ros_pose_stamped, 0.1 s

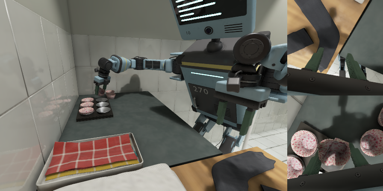R 532 -563 78, 14 -27 -95, -89 -46 0, 60. L 421 237 162, 0 0 -100, -10 -100 0, 55. Base. Camera 836 367 357, -57 -77 -30, -81 59 3
right_pose: {position: {x: 0.5325, y: -0.5627, z: 0.0777}, orientation: {x: 0.844, y: -0.514, z: 0.130, w: 0.078}}
right_gripper: {position: 0.0604}
left_pose: {position: {x: 0.4207, y: 0.2371, z: 0.1622}, orientation: {x: -0.999, y: 0.049, z: -0.002, w: 0.001}}
left_gripper: {position: 0.0547}
base: {forward: 0.0000, left: 0.0000, turn_left: 0.000}

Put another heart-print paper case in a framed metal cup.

right_pose: {position: {x: 0.5363, y: -0.5397, z: 0.0737}, orientation: {x: 0.849, y: -0.506, z: 0.131, w: 0.077}}
right_gripper: {position: 0.0592}
left_pose: {position: {x: 0.4208, y: 0.2369, z: 0.1625}, orientation: {x: -0.999, y: 0.049, z: -0.002, w: 0.001}}
